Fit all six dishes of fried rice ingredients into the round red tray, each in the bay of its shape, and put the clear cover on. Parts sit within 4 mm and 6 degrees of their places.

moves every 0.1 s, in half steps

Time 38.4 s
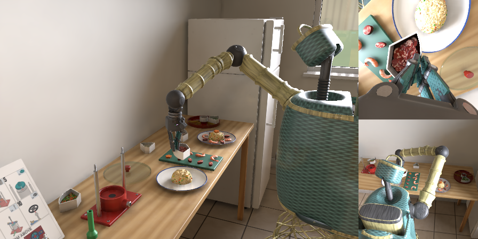C518 R495650611499600499404499471005e577551692

R547500652502464498500e590528610
R547500650502462498500e594530603
R547498650502462498500e599534598
R548498649502464498500e601536588
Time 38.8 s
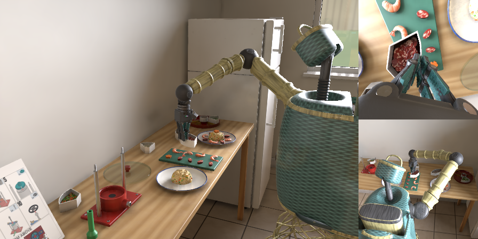C518 R507650648499600499418499442005e598558716

R547498652502464498500e604538579
R547498652502462498500e604540571
R547498652504462497500e602542563
R549500651504462497500e601542555
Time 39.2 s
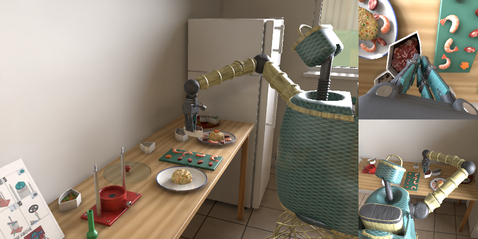C518 R518650681500600499438499421005e622568732

R547500650502462498500e599542547
R547498650502464500500e593544538
R547498652502464500500e588542531
R547498650502462498500e578540525
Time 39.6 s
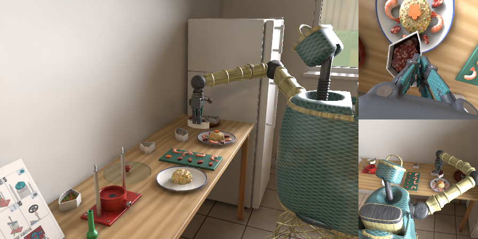C518 R528650715499600499463499407005e644578741

R545498644502464498500e567536519
R542498636504466497500e560532514
R539498625504470499500e545524509
R534498609502474500500e536522507
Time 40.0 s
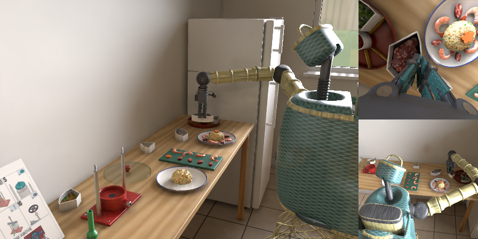C518 R537650743500600499487499401005e657585745

R529496594502478500500e527516505
R524496579502480500500e517510503
R517496562502484500500e511508502
R514498548502488500500e507510503
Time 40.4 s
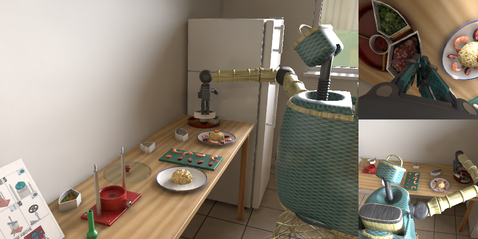C518 R542650758500600499500499400005e663589746

R511506533502492500500
R506510517502496500500
R501508506
R498504500
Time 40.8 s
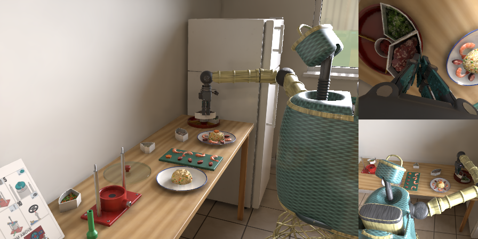C518 R544652764500600500504500400005e664590746

R500502498
hold
hold
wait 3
R499496496
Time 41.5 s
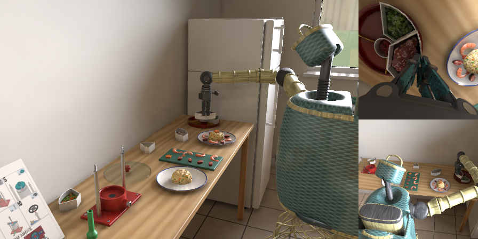C518 R544653763500600500504500400005e663590746

hold
hold
hold
R500510498
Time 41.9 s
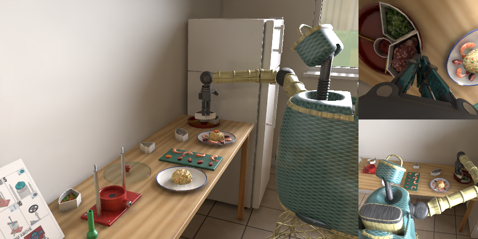C518 R543653763500600500504500400005e663590746

R500524498502498500500
R500538500
R500544500
R500540498
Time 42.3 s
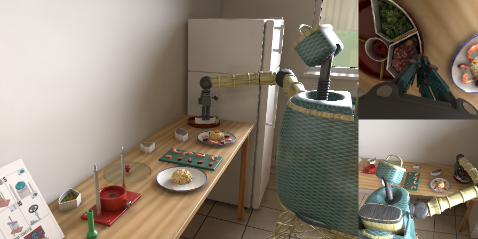C518 R543662763500600500505500400005e663592746

R500530498
R500518498
R500508498
R502502498500500500500
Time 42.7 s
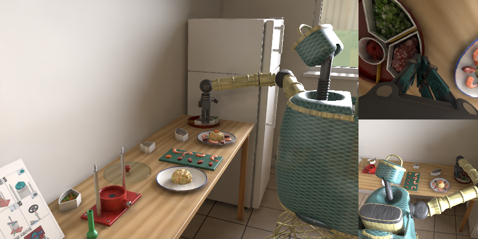C518 R543666763500600500505500400005e662593747

hold
hold
R500500498500500498515
hold
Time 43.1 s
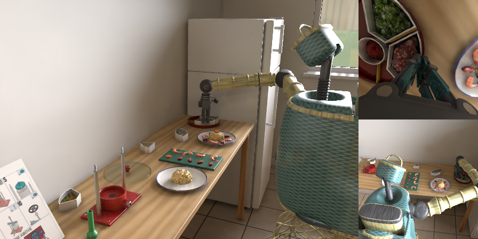C518 R543666763500600500505500400009e662593747

hold
hold
R500490498
R500476498e506504501
